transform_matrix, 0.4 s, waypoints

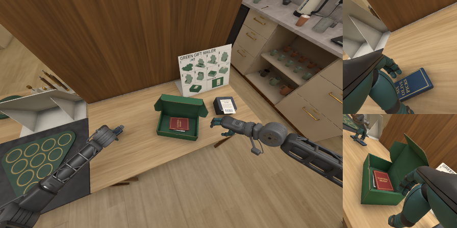R 456 -247 942, 15 19 -97, 62 75 25, 55, tips 15 12 125, 24 82 125, 7 82 126, -10 40 66. L 479 380 802, 2 1 -100, -63 -78 -2, 81, tips 15 2 124, 24 -95 125, 6 -93 125, -10 -40 66. Base. Head 0 60. Camera 227 -1 1504, 50 0 -87, 0 -100 0
right matrix: -0.771 0.618 0.155 0.456 0.637 0.745 0.195 -0.247 0.005 0.249 -0.969 0.942; gripper: 0.055; thumb: 0.015 0.012 0.125; index: 0.024 0.082 0.125; middle: 0.007 0.082 0.126; ring: -0.010 0.040 0.066
left matrix: 0.780 -0.625 0.019 0.479 -0.625 -0.780 0.014 0.380 0.006 -0.023 -1.000 0.802; gripper: 0.081; thumb: 0.015 0.002 0.124; index: 0.024 -0.095 0.125; middle: 0.006 -0.093 0.125; ring: -0.010 -0.040 0.066
base: 0.000 0.000 0.000
head: 0.000 1.047

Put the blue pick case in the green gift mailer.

right matrix: -0.770 0.620 0.151 0.455 0.638 0.745 0.194 -0.246 0.008 0.246 -0.969 0.942; gripper: 0.054
left matrix: 0.780 -0.626 0.021 0.480 -0.626 -0.779 0.015 0.381 0.007 -0.025 -1.000 0.797; gripper: 0.076; thumb: 0.015 -0.001 0.124; index: 0.023 -0.092 0.125; ring: -0.010 -0.040 0.067
base: 0.000 0.000 -0.001
head: -0.002 1.047
